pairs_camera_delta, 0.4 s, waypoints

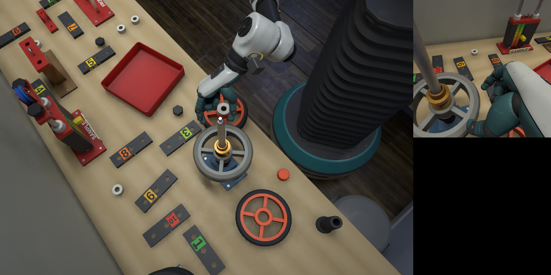R 25 -49 717, 10 78 61, -99 9 5, 36, tips 15 11 124, 15 82 125, 7 43 74, -10 40 66, -21 39 59. Base. Camera 1626, -8 -36 -93

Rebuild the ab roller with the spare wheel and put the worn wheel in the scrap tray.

position x=+13 y=+69 z=-10 rotation rx=-1.3 ry=-5.0 rz=-12.7 grip=-1 thumb thumb_x=+0 thumb_y=-1 thumb_z=+0 index index_x=+0 index_y=+0 index_z=+0 middle middle_x=+0 middle_y=+0 middle_z=+0 ring ring_x=+0 ring_y=+0 ring_z=+0 little little_x=+1 little_y=+0 little_z=-1 | base forward=+0 left=+0 turn_left=+0.0
